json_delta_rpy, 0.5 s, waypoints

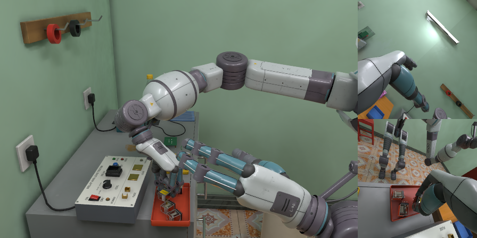R 757 -3 847, 0 0 -100, -85 53 0, 9, tips 21 37 153, 23 79 155, 9 54 79. L 630 297 1138, 66 -74 10, -66 -64 -39, 119, tips 21 13 152, 30 -130 154, 6 -130 154. Camera 658 797 1405, 7 -92 -37, -100 -8 -1

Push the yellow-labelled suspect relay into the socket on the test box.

{"right": {"position": {"x": 12.6, "y": -19.9, "z": 56.1}, "rotation": {"roll": -0.1, "pitch": 0.2, "yaw": 20.3}, "grip": 0.00, "thumb": {"thumb_x": 2.6, "thumb_y": 19.3, "thumb_z": -6.0}, "index": {"index_x": 3.1, "index_y": -19.7, "index_z": -6.0}, "middle": {"middle_x": 0.0, "middle_y": 1.0, "middle_z": -0.7}}, "left": {"position": {"x": -0.2, "y": 0.1, "z": 0.0}}}
